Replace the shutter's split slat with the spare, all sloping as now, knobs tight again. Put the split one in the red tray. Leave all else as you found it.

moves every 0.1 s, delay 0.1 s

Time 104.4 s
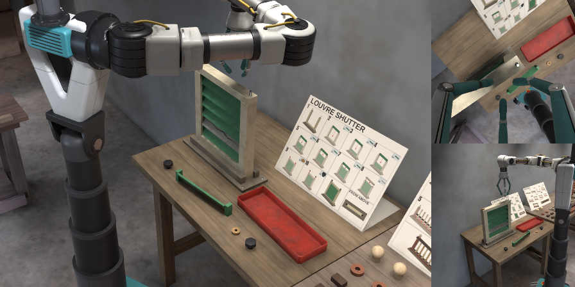C535 R518701646500600499448499414043t500472699i524514699m476514699e546638557

R460505562
R460505561
R459505561
R459505561e467501557
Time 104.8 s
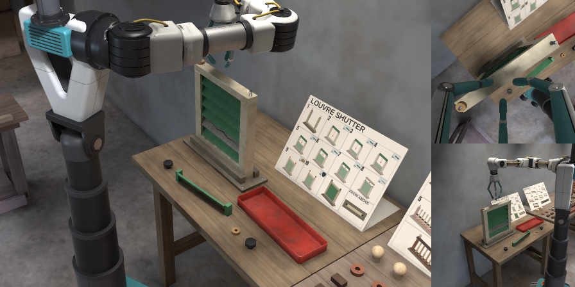C535 R506703667500600499448499414043t500472699i524514699m476514699e539640579

R460505561
R462504558
R468503547
R476502534
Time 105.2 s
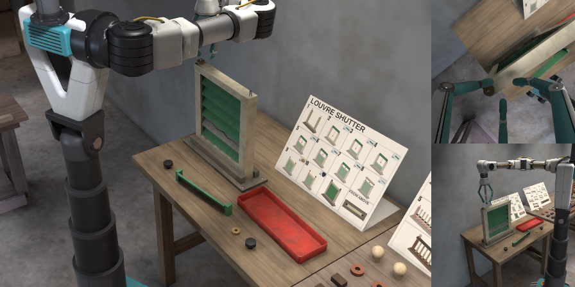C535 R493705687500600499448499414043t500472699i524514699m476514699e527640599

R486500519
hold
R498499502
hold
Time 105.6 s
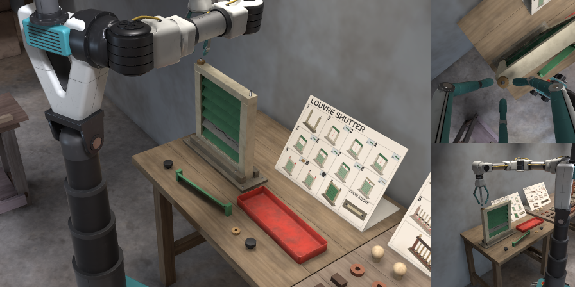C535 R489706694500600500448500414043t500472699i524514699m476514699e520640607

hold
hold
R498504499
R497510499
R497518499
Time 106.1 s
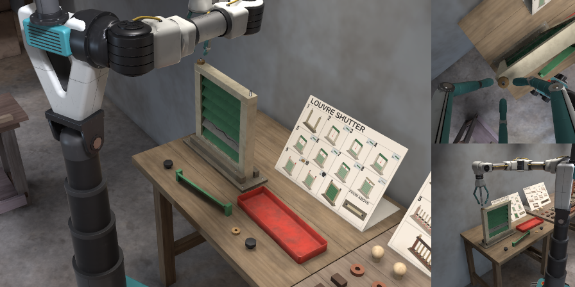C535 R489706694500600500448500414043t500472699i524514699m476514699e520641607

R497523499
R498522500
R498518499
R498511499
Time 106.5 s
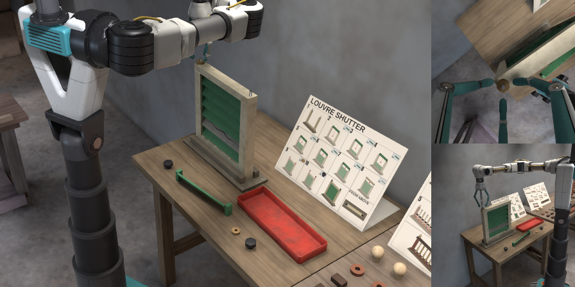C535 R489713694500600500448500414043t500472699i524514699m476514699e519644607

hold
hold
Rt500503500i498499500m502499500
Rt500508500i493496500m507496500
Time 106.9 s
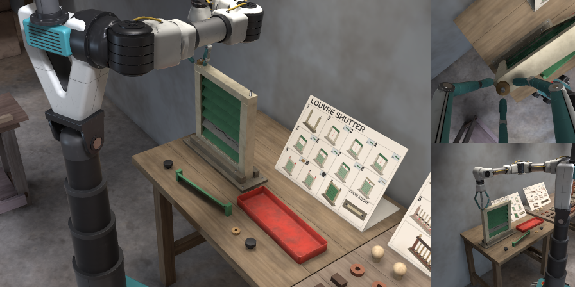C535 R489716694500600500448500414043t500472699i524514699m476514699e519646607

Rt500512500i490494500m510494500
Rt500511500i490494500m510494500
Rt500503499i497498499m503498499
Rt500506497i491495496m509495496
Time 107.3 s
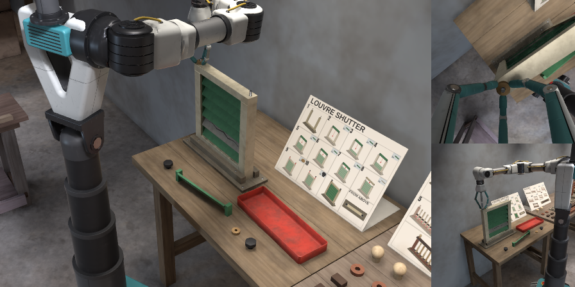C535 R489716694500600500448500414024t500482700i516509700m484509700e519646607

Rt500512495i485491493m515491493
Rt500513496i484491494m516491494
Ri486491495m514491495
Ri487490495
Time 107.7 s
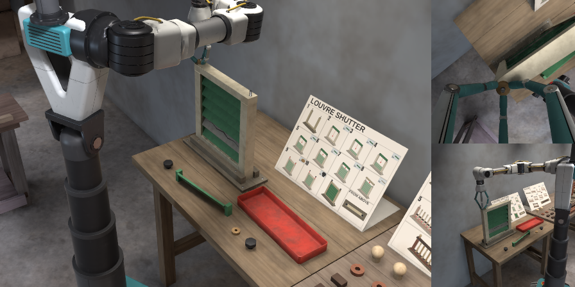C535 R489716694500600500448500414021t500483698i514510698m486509698e519646607

hold
hold
R499495500t500517494i482487492m518488492
R499490500t500518494i481486492m519487492
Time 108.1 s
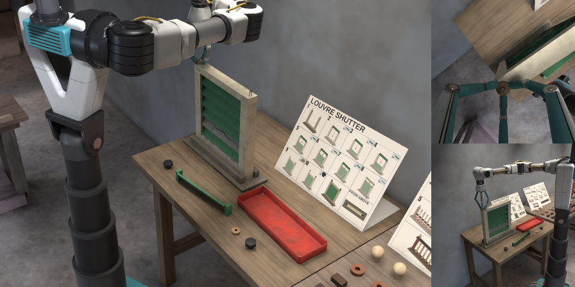C535 R489716694500600500448500414021t500483699i514509698m486509698e519646607

R499483500m519486492
R497479499i481485492e501488500
R490475494e502485500
R480476488
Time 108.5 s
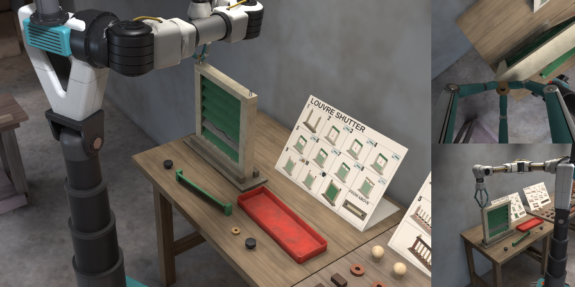C535 R488711694500600500448500414020t500483698i514509698m486508698e520644607

R467491480
R456509474
R451527470
R450536470
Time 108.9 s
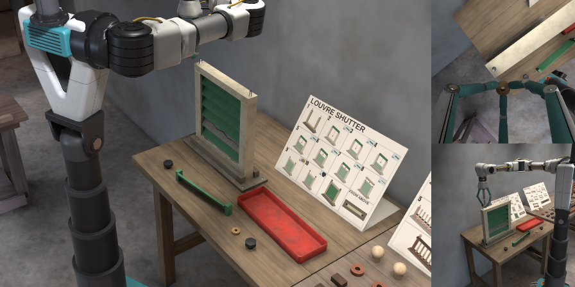C535 R478709687500600500448501414020t500483698i514509698m486508698e521642606

R455543474i482484492m519486492
R460550479
R470558485
R478563492e491534499
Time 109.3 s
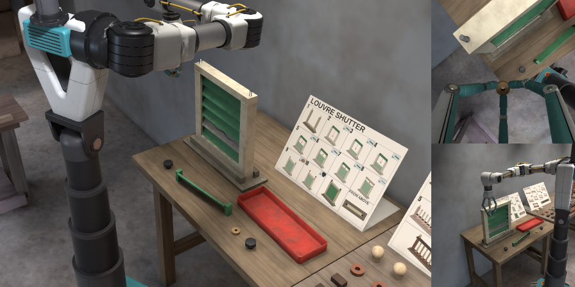C535 R464724679500600500448500414020t500483698i515508698m487508698e520650606

R486566497e490533499
R491567501m518485492e488533499
R494568502e487533499
R496568503
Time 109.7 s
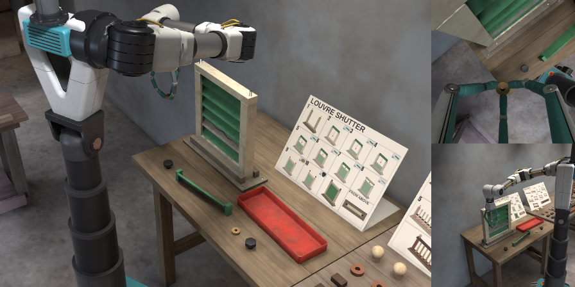C535 R460746678500600500448500415020t500483698i515508698m487508698e516661606

R496568503
R496568503
R496567504
R496567503i482484492m517484492
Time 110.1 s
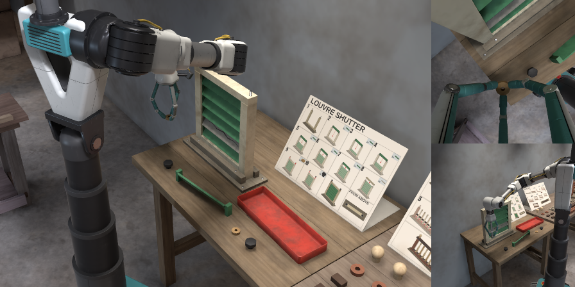C535 R459769680500600499448499414020t500483698i515508698m487508698e510673606

R496566503
R497564502
R497556502
R498546501
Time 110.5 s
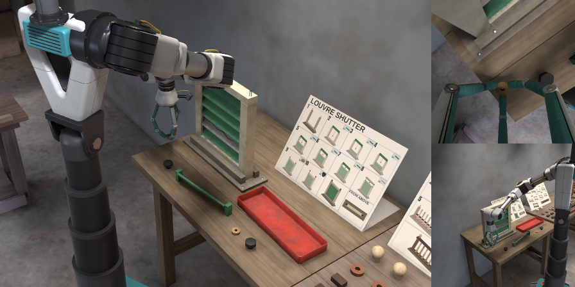C535 R458791681500600499448499415021t500482699i515508698m486507698e501684607

R499533500
R499522500t500514495i487488494m513489494
R499512499t500505499i495496499m504496499
Rt500499500i501500500m499500500
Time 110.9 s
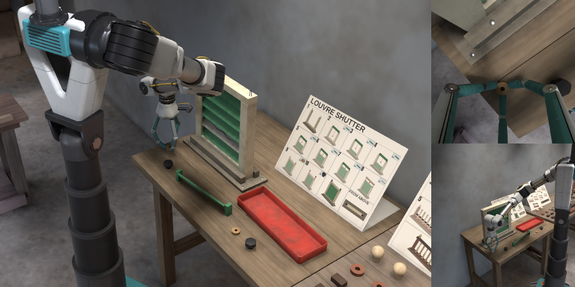C535 R458802681500600500448500415021t500482699i515508698m486507698e494690607

Rt500499500i501501500m499501500
R499499500t500499500i502501500m498501500
Rt500498500i502501500m498501500
Rt500494500i505503500m494503500
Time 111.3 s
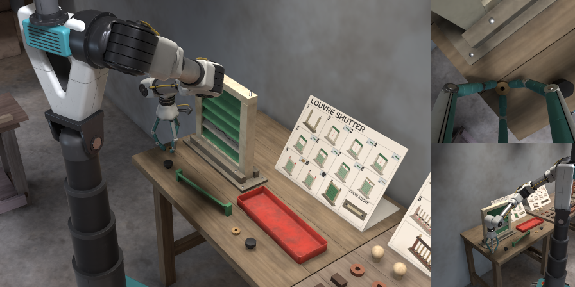C535 R458803681500600500448500414026t500480699i517509699m484509699e494691606

Rt500493500i506504500m493504500
Ri506504501m494504501
Rm496503501
hold
